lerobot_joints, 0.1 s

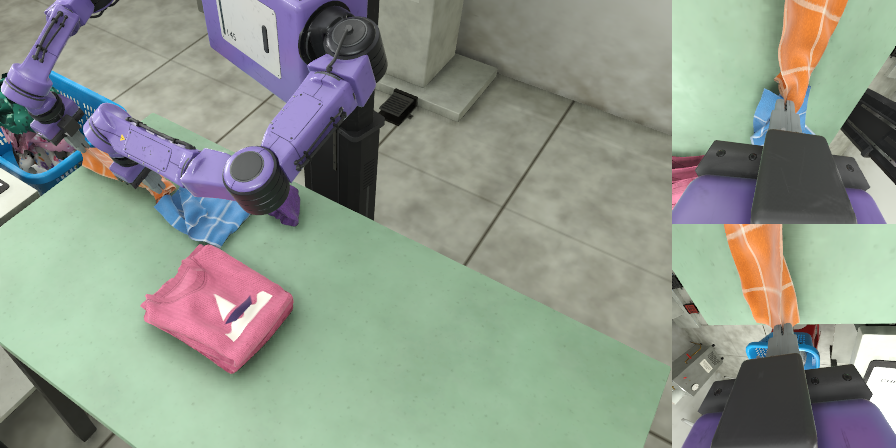R joints 58 52 110 99 -58 -126 -16, 448 -260 875, -26 -7 -96, 93 25 -27, 2. L joints 71 16 90 93 -60 -103 33, 387 -34 874, -26 -7 -96, -93 -25 27, 2. Torso joints 784. Base. Camera 720 919 1835, -43 -48 -76, -74 67 0
{"right_j1.pos": 57.8, "right_j2.pos": 52.1, "right_j3.pos": 110.2, "right_j4.pos": 99.5, "right_j5.pos": -57.5, "right_j6.pos": -126.3, "right_j7.pos": -15.6, "right_grip.pos": 2, "left_j1.pos": 71.2, "left_j2.pos": 16.4, "left_j3.pos": 90.3, "left_j4.pos": 93.0, "left_j5.pos": -60.1, "left_j6.pos": -103.3, "left_j7.pos": 33.4, "left_grip.pos": 2, "t1.pos": 783.6, "forward.pos": 0.0, "left.pos": 0.0, "turn_left.pos": 0.0}

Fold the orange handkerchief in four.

{"right_j1.pos": 58.8, "right_j2.pos": 48.1, "right_j3.pos": 108.7, "right_j4.pos": 93.1, "right_j5.pos": -56.5, "right_j6.pos": -127.8, "right_j7.pos": -16.6, "right_grip.pos": 0, "left_j1.pos": 69.8, "left_j2.pos": 16.0, "left_j3.pos": 91.0, "left_j4.pos": 88.4, "left_j5.pos": -58.6, "left_j6.pos": -103.1, "left_j7.pos": 28.6, "left_grip.pos": 0, "t1.pos": 783.7, "forward.pos": 0.0, "left.pos": 0.0, "turn_left.pos": 0.0}
